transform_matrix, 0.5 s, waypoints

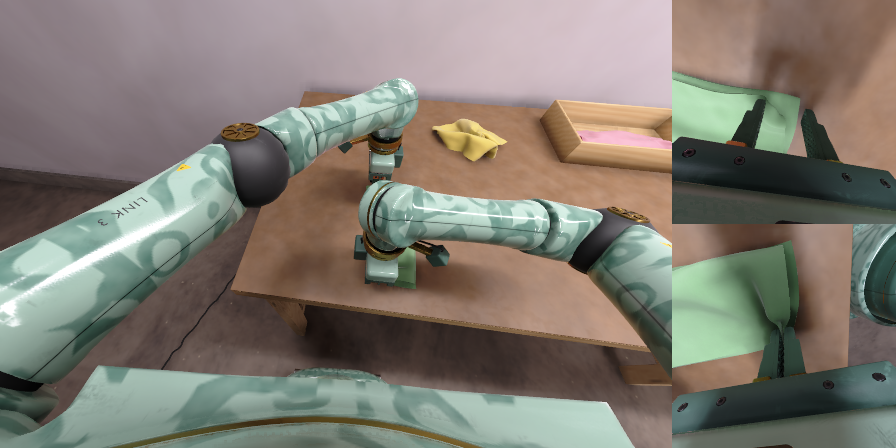R 360 -62 16, 3 -1 -100, -100 5 -3, 3. L 579 -67 24, -4 1 -100, 100 -4 -4, 44. Base. Camera 168 4 481, 54 3 -84, 6 -100 0
right matrix: -0.050 -0.998 0.030 0.360 -0.999 0.050 -0.006 -0.062 0.004 -0.030 -1.000 0.016; gripper: 0.003
left matrix: 0.037 0.999 -0.035 0.579 0.999 -0.037 0.013 -0.067 0.012 -0.036 -0.999 0.024; gripper: 0.044
base: 0.000 0.000 0.000

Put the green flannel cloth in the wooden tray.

right matrix: -0.048 -0.998 0.030 0.360 -0.999 0.048 -0.007 -0.062 0.006 -0.031 -1.000 0.016; gripper: 0.004
left matrix: 0.037 0.998 -0.048 0.577 0.999 -0.036 0.013 -0.066 0.011 -0.049 -0.999 0.014; gripper: 0.046
